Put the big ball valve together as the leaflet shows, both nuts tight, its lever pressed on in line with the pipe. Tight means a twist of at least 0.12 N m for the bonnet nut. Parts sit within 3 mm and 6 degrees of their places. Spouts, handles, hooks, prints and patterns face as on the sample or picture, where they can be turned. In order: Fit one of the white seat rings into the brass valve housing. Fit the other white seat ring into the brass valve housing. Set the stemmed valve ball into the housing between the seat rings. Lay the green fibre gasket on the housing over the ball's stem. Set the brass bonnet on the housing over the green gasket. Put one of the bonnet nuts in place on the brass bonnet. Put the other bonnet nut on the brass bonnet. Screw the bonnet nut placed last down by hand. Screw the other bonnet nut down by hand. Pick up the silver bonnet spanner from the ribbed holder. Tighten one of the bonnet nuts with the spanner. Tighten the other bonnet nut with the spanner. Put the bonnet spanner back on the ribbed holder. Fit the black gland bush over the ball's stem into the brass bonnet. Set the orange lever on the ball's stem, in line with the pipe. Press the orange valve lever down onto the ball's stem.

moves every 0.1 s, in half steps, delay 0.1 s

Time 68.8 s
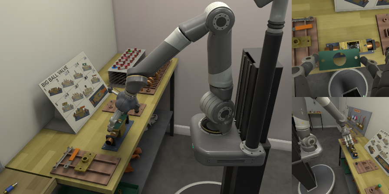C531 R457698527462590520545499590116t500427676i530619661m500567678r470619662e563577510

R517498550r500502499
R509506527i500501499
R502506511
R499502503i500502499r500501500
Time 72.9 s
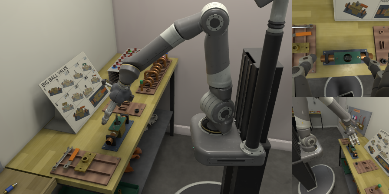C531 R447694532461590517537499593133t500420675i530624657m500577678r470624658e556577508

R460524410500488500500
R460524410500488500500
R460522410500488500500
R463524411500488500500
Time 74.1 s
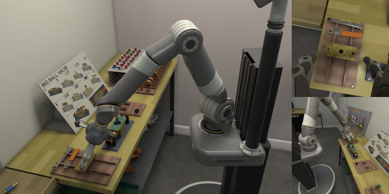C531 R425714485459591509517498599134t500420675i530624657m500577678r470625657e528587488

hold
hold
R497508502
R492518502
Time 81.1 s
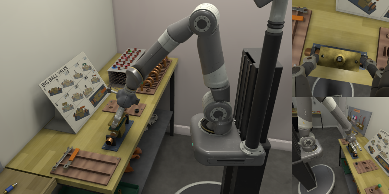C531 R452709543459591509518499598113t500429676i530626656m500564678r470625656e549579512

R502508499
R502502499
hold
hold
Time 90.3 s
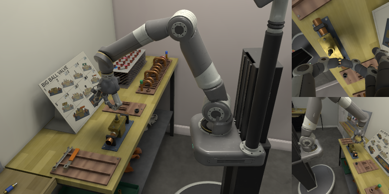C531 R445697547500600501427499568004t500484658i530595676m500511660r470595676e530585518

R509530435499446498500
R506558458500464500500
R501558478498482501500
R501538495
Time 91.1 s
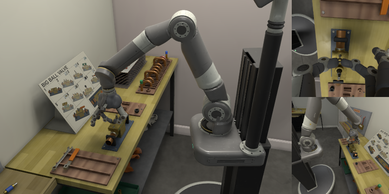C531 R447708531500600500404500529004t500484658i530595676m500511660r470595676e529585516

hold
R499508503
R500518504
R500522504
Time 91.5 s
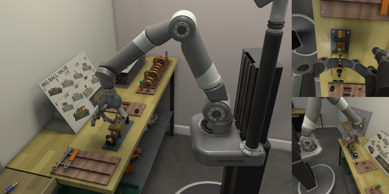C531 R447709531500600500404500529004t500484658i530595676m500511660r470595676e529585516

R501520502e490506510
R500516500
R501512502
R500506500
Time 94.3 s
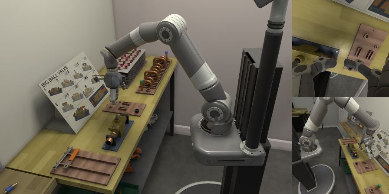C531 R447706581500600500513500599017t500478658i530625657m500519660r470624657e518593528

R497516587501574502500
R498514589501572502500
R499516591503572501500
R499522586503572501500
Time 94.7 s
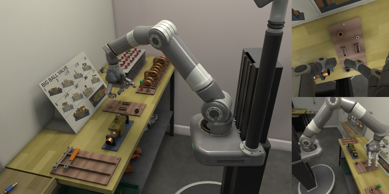C531 R447709600500600499565500576017t500478658i530625657m500519660r470624657e510601535

R499536574501564502500
R498546561501550502500
R499542535503528501500
R500530512
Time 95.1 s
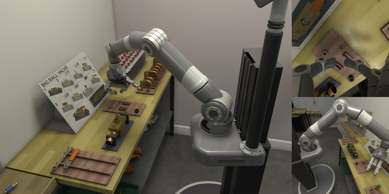C531 R447717617500600499593500536017t500478658i530625657m500519660r470624657e502612543

R502514499501500502500
hold
R500500500
R499500498
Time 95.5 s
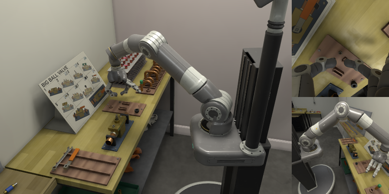C531 R447721619500600500595500532017t500478658i530625657m500519660r470624657e500614544

R499502498
R500508500
R500516500e500504507
R500530500e497510511
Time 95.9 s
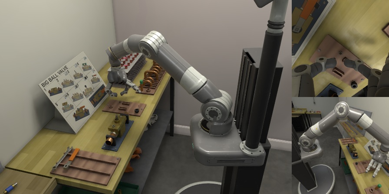C531 R447722619500600500594500533017t500478658i530625657m500519660r470624657e500615545

R501542502500502500500
R500542500
R500534500
R500524500500500500500
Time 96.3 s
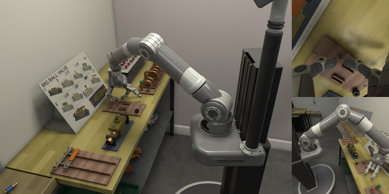C531 R447730619500600500595500532017t500478658i530625657m500519660r470624657e499618547

R500518500
R500508500
hold
hold
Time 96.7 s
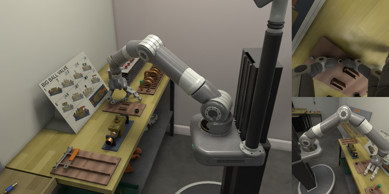C531 R447734619500600500595500532017t500478658i530625657m500519660r470624657e498620547

R500500500
Rt500504500m500496500
Rt500505500m500495500
Rt500505500m500495500
Rt500504500m500495500
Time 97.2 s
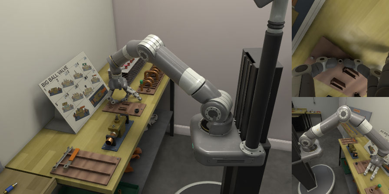C531 R447734619500600500595500532012t500481658i530625657m500516660r470624657e498619547

Rt500504500m500495500
Rt500499500m500499500
Rt500501498i500499501m500497497r500498502
Ri500496503m500495497r500495504
Rt500503498i500494505r500493505
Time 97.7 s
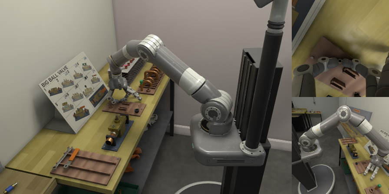C531 R447734619500600500595500532006t500483658i530625657m500513660r470624657e498619547

R500494500i500495505r500493506
R500486500t500503499i500492506r500495504
R501472495500494500500t500504498i500494505m500495498r500494504
R502462487500486500500m500494497r500492505
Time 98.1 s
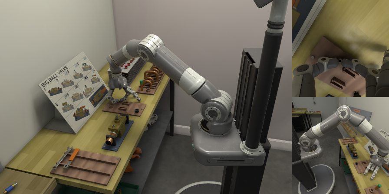C531 R447732619500600500595500532005t500484658i530617663m500512660r470616664e498619547

R505462465500460500500t500505498i500500499m500493497r500492505
R506466441500436500500t500505497i500499501m500492496r500493504
R509470431500426500500t500506497i500496502r500493504
R509474431499424498500i500492505m500491496r500494504
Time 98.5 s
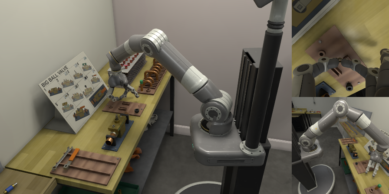C531 R448724611499600500581500558005t500484658i530612667m500512660r470607669e503610543

R510476432499422498500i500493504r500495503
R510478432499424498500i500493504r500494503
R510476432499424498500i500494503r500493504
R508476433499424498500
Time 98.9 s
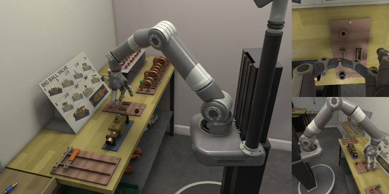C531 R450719596500600500534500594004t500484658i530604672m500512660r470600673e511600537

R510478432499424498500i500495502
R510478432499424498500
R510476432500424500500i500495502
R510476432499424498500
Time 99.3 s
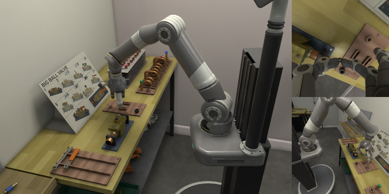C531 R451714581500600501475499597004t500484658i530598675m500512660r470595676e520593531

R510478432499426498500
R507480432497426499500
R510480432497424499500
R510484437499428498500
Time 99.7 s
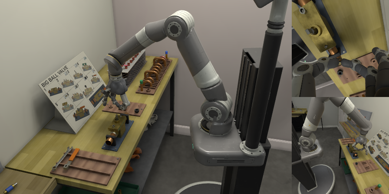C531 R453709565500600501425499567004t500484658i530595676m500512660r470595676e528587526

R505496453499446498500
R502508471499468498500
R500508488500486500500
hold
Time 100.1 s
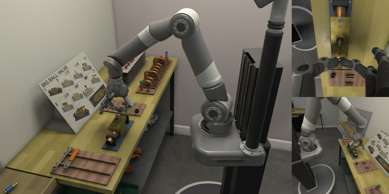C531 R454707555500600501405500530004t500484658i530595676m500512660r470595676e532585524

hold
R500500500497502499500
R500500500
R500500500500500500500
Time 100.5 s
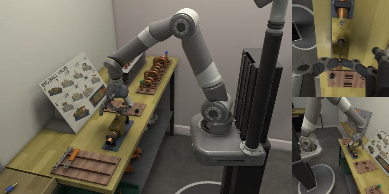C531 R454708554500600500404500529004t500484658i530595676m500512660r470595676e532585524

hold
R501508502
R501518502
R501522502
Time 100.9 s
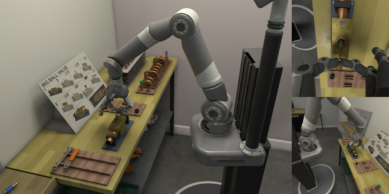C531 R454708554500600500404500529004t500484658i530595676m500512660r470595676e531585524

R501520502
R501516502501500502500
R500512500
R500506500
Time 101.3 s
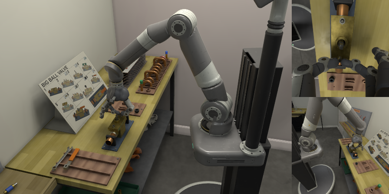C531 R454713555500600500404500529004t500484658i530595676m500512660r470595676e529586525

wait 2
R500502500t500503499m500495498
R500500500t500501500m500499500
Rt500498500m500502500
Rt500497500m500503500
Rt500495500m500505500
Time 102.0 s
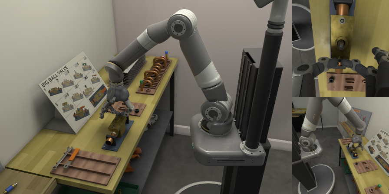C531 R454713555500600500404499529006t500483658i530595676m500512660r470595676e530586525

R500498500i500514493m500506500r500513493
R500490500i500517491r500518490
R500480500i500517490r500519489
R500474500i500516489r500516489
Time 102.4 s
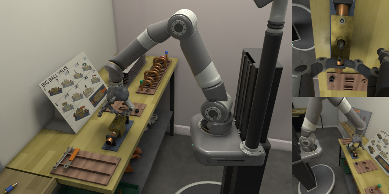C531 R454712555499600500404499529016t500479658i530608669m500518660r470609669e530586525

R500474500i500513490r500511491
R500484500i500509493r500507493
R500494500r500504496
Ri500504496r500503497
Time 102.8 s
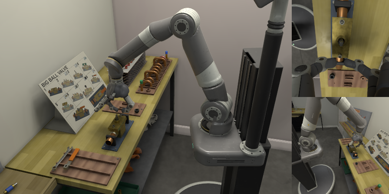C531 R455707555499600501404499529017t500479658i530621660m500519660r470622659e532585524

Ri500503497
Ri500503497
Rt500492508i500504496m500508507
Rt500473518m500530518
Rt500447520m500548519
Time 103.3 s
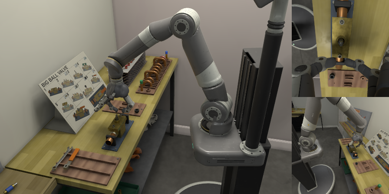C531 R454707555499600500404499529026t500475663i530622660m500524665r470624657e532585524

Rt500441510m500555509
hold
Rm500524497
Rt500489497m500511498
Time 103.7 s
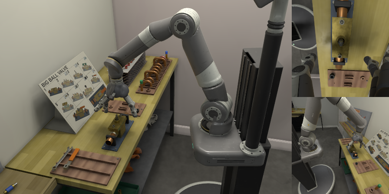C531 R454707555499600500404499529144t500415678i530622660m500583680r470624657e532585524

hold
R502500499500502500500
R506506490503512505500
R510510481508522509500
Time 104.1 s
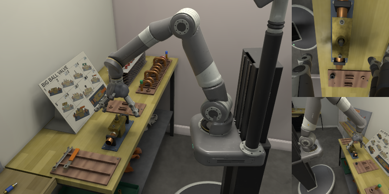C531 R455708555499600501405499531152t500408676i530622660m500591678r470624657e532585524

R515514470511528515500
R518518462513534518500
R519520461513538518500
R517518465513536518500
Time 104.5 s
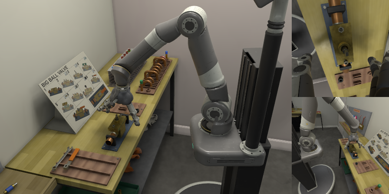C531 R458711548489599511416485552152t500407676i530622660m500591678r470624657e538582518

R515516470512532516500
R515514470511530515500
R514516469511530515500
R513514470510528513500
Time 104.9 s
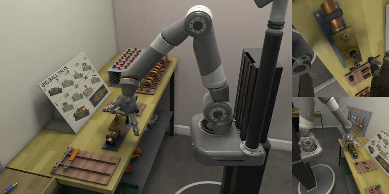C531 R461715541481595523434470569152t500407676i530622660m500591678r470624657e543580512

R512512477507524512500
R509516488504514507500
R510518497
R522514510500502500500
